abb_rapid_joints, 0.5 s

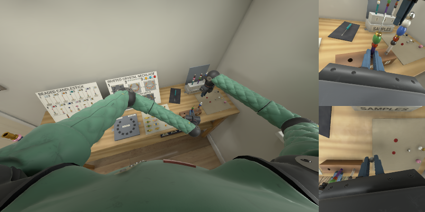R joints 34 54 -48 99 59 -87 7, 726 -416 124, 1 -1 -100, 46 -89 1, 15. L joints 60 -3 -121 92 -14 -91 -65, 590 -297 71, 92 -20 -33, -21 -98 0, 10. Torso joints 900. Base. Camera 135 -10 847, 56 -2 -83, -4 -100 0
T_ROB_R: MoveAbsJ [34.3,53.6,-48.0,98.8,58.8,-87.1,6.9], vmax, fine, tool0;
T_ROB_R: g_MoveTo 14.8;
T_ROB_L: MoveAbsJ [59.7,-3.3,-120.7,92.3,-13.6,-90.5,-64.9], vmax, fine, tool0;
T_ROB_L: g_MoveTo 9.5;
Set_torso [899.6];
Set_base [0.0,0.0,0.0];

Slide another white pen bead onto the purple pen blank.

T_ROB_R: MoveAbsJ [32.5,55.6,-48.2,113.9,59.5,-92.7,14.8], vmax, fine, tool0;
T_ROB_R: g_MoveTo 11.2;
T_ROB_L: MoveAbsJ [59.7,-3.3,-120.7,92.2,-13.4,-90.3,-64.9], vmax, fine, tool0;
T_ROB_L: g_MoveTo 0.5;
